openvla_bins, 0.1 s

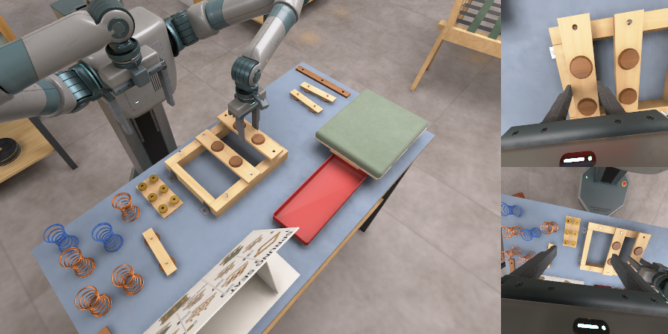R -267 -139 816, 2 58 82, 68 -61 41, 128. L -7 -125 1101, 2 58 82, -71 59 -39, 57. Base. Camera 1771, -2 -58 -82

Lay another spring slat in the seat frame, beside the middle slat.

128 128 128 128 128 128 255 128 130 131 128 128 128 90 128 128 128
